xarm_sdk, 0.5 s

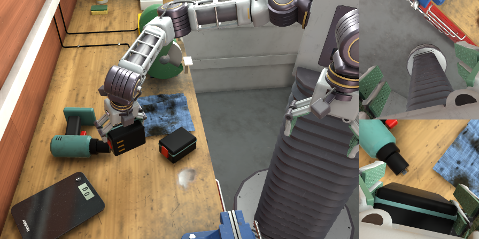R 521 -575 121, -16 -30 -94, -88 47 0, 108. L 507 -39 329, 0 0 -100, 0 -100 0, 112. Camera 1053 -66 807, -64 -36 -67, -49 87 0
right.set_servo_cartesian([521.5, -574.7, 120.9, 179.8, -19.7, -118.0])
right.set_gripper_position(817)
left.set_servo_cartesian([507.0, -39.3, 328.8, -179.8, 0.1, 0.0])
left.set_gripper_position(850)

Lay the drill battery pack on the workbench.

right.set_servo_cartesian([547.8, -538.1, 57.2, 180.0, -19.4, -112.3])
right.set_gripper_position(679)
left.set_servo_cartesian([506.6, -39.4, 329.3, -179.8, 0.1, 0.0])
